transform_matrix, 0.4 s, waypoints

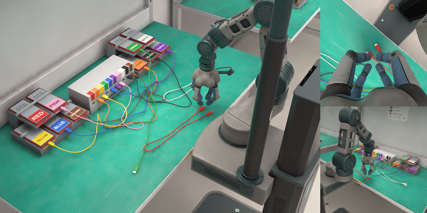R 287 -135 67, 0 0 -100, 14 99 0, 24, tips 0 -22 157, 22 0 157, 0 21 158, -21 0 157. Base. Camera -368 1107 1201, 44 -63 -64, -82 -58 0
matrix: -0.991 0.137 0.001 0.287 0.137 0.991 -0.002 -0.135 -0.001 -0.002 -1.000 0.067; gripper: 0.024; thumb: 0.000 -0.022 0.157; index: 0.022 0.000 0.157; middle: 0.000 0.021 0.158; ring: -0.021 0.000 0.157
base: 0.000 0.000 0.000

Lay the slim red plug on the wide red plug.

matrix: -0.914 -0.406 -0.001 0.271 -0.406 0.914 -0.001 -0.108 0.001 0.000 -1.000 0.067; gripper: 0.025; middle: 0.000 0.022 0.157
